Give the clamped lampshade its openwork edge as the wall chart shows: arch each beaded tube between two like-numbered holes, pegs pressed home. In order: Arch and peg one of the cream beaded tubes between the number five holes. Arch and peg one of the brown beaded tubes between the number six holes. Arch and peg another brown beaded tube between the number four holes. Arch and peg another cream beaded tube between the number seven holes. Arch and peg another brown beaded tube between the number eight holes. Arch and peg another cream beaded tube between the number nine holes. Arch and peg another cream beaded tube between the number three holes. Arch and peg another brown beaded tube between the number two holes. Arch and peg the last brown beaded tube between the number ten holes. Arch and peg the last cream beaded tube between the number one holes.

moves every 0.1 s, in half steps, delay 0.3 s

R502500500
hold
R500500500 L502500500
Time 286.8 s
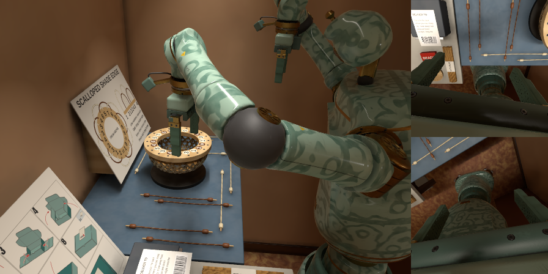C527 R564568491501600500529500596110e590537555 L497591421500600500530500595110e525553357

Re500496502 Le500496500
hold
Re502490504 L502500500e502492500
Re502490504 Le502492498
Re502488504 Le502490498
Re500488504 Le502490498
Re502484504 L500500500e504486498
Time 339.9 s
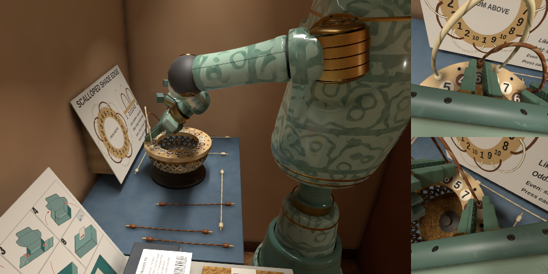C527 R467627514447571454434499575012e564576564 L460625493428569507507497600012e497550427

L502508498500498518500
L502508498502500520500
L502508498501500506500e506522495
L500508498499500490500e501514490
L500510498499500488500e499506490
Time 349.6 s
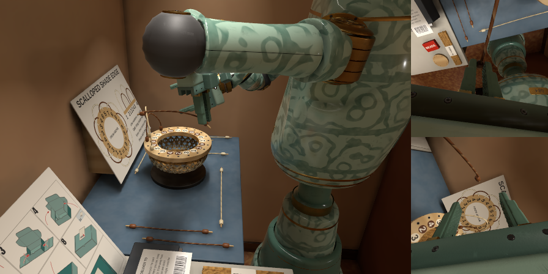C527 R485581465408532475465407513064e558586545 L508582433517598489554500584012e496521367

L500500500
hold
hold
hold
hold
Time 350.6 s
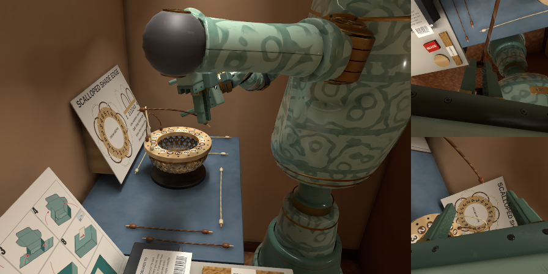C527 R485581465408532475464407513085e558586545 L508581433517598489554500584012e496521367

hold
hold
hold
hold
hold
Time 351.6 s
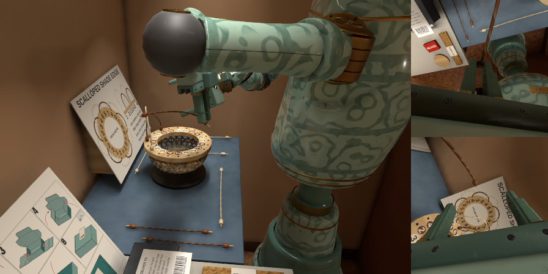C527 R485581465408532475464407513085e558586545 L508581433517598489554500584012e496521367

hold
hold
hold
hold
R485508494500500498460
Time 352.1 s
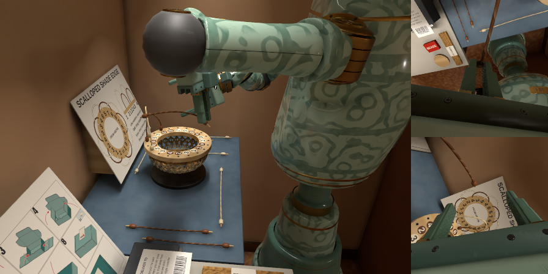C527 R485581465408532475464407513085e558586545 L508581433517598489554500584012e496521367

R470516485498498498460
R453524477498498496460
R445528474497498494500
R451526477497498494500
R464520484498498496500
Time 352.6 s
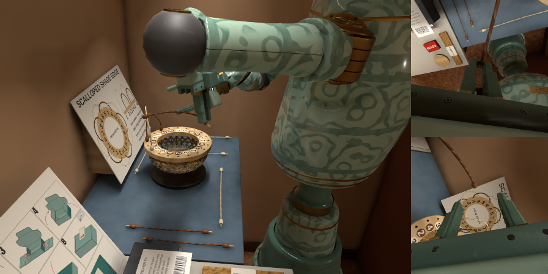C527 R481584463409532475463408513045e555585543 L508581434517598489554500584012e496521367

R483510490
R496502496
hold
hold
R496502498
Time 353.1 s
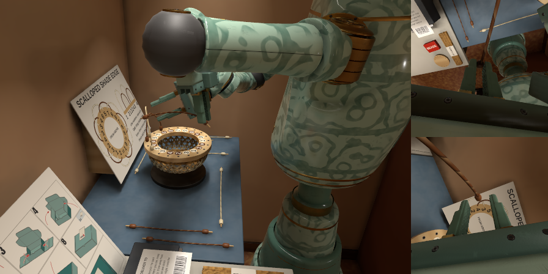C527 R471589459410535473460409514034e551583539 L508581434517598489554500584012e496521367

R487506495498502498500
R481510494
R477512494498502498500
R479510494
R485506496500502498500
hold
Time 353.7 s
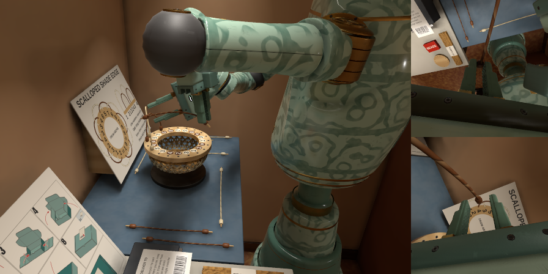C527 R468591458410536474460410516034e550583536 L508581433517598489554500584012e496521367

R498500500
R500500500
R502500500500500500467
R502500500
hold
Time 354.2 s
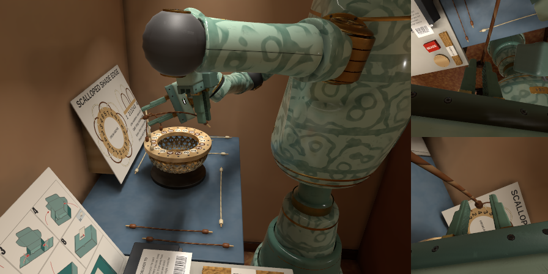C527 R465592457410537475459410517034e549582535 L508581434517598489554500584012e496521367

hold
R502496504498502498500 L498498502502502502500
R503494510495504492500 L492498505505508506500
R504492520491508489500 L487496509509516509500e501512494
R507488529488512483500 L481494514513522513500e501520494
R510484533486514479500e499502506 L478492517516526514500e503518490
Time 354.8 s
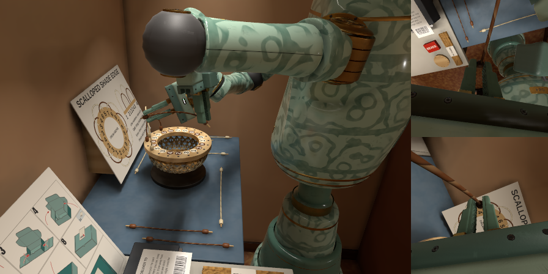C527 R465592458411537475458411518012e549582535 L507581434516598490556499583012e496522367

R508486533485516477500e498500502 L476494517518528516500
R506484534486518479500 L472494519520528516500
R509490531484516480500 L474500519520528514500
R509494531482516480500 L474502521520528514500
R507498531482518480500 L474506523522528514500
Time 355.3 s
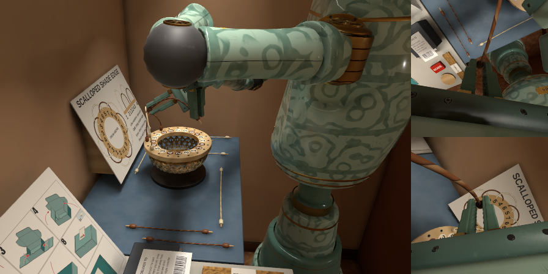C527 R467588466416550481447423534012e550583536 L502580438503600501573497568012e497527364

R507502531482518482500 L474510523521528512500
R509504529480516482500 L474512523521528512500
R509506529480516482500 L475514525523528512500
R507508529478516482500 L475518527523530512500
R507512527478518484500 L475520527523528510500
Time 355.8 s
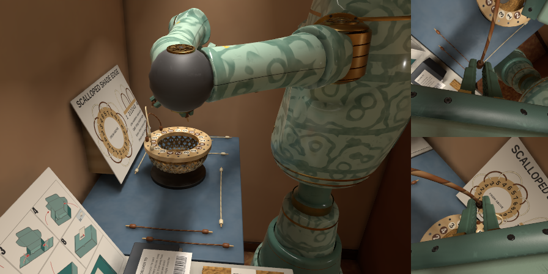C527 R469588474423561484441441555012e552585536 L494581444495598520589495546012e499535360

R507514525478518486500 L477522527523528508500
R507514523478516486500 L477526527525528507500
R507516523477516488500 L475528529525528507500
R507520523477516488500 L477530531525528505500
R507524523477516490500 L477532533525528503500
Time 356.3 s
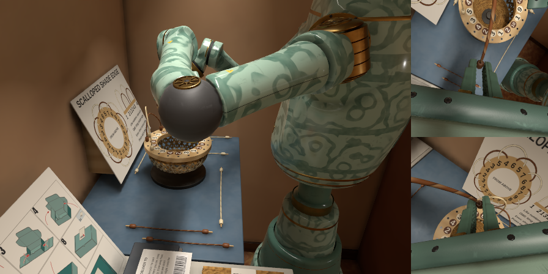C527 R471591481430569482444463574012e556588536 L488587451496591542598495519012e503546357

R505526524475516491500 L479536532524530501500
R504528522475516491500 L479536530524528501500
R504530520477514492500 L481544528522524502500
R504532516481512496500 L486556524518520502500
R499540508488508497500 L492568519512514503500
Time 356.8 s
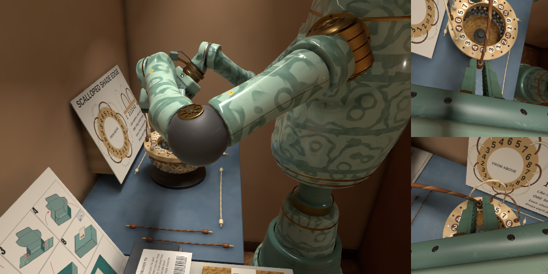C527 R472597487434571476453487588012e562592538 L481596459508579561600497491012e505556359

R488548499494504497500 L498574514506508501500
R473556491498502498500 L502570516
R460564482 L504558520
R456560481 L506540519
R462548482 L506524517
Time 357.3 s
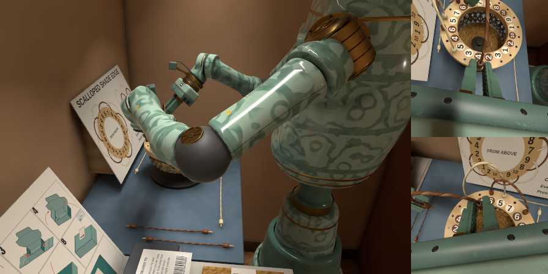C527 R471608489435571472460500592012e566595537 L478612465516571569597500477012e507568366

R474530487 L505514511
R489512493
L502500502
hold
R502498500
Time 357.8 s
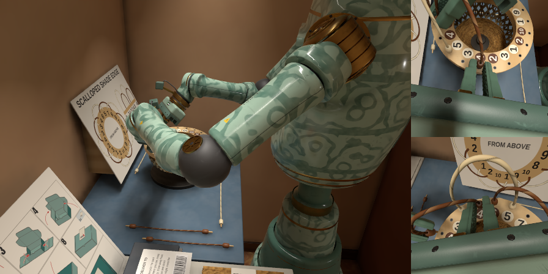C527 R461620485435571472461500592012e562594532 L479620469516571569597500478012e508572370

hold
R500500500
R493502495501500494500 L502502502502500500500
R489506489503500490500 L504504504
R493508491 L504506502
R498510496 L502506500
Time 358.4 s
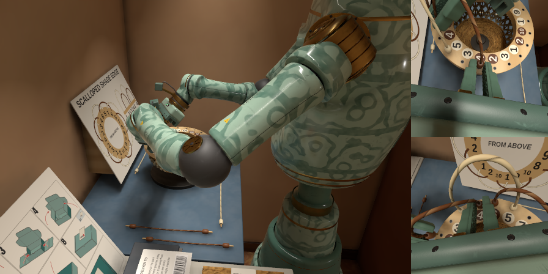C527 R461621485436572473461500592012e561593531 L480621470516571569597500478012e508572370

R502510500 L502506502
R502508502 L502508502
R500508502 L502510500
R500508500 L500508498
hold
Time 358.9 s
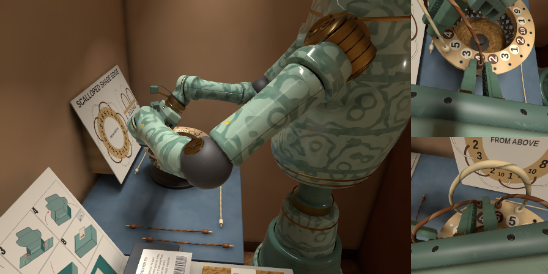C527 R460623483438574473461500592012e559593530 L480623470516570569598500478012e508573370

R502508500
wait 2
R500500500
R500492500
R500490500
hold
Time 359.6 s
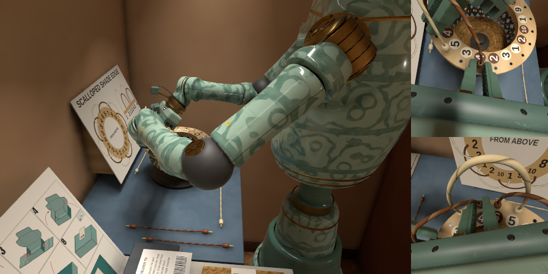C527 R460623484438574473461500592012e560593530 L480623470516570570598500478012e509573371

hold
R500498498
hold
hold
R502498498502500502500
R501500494
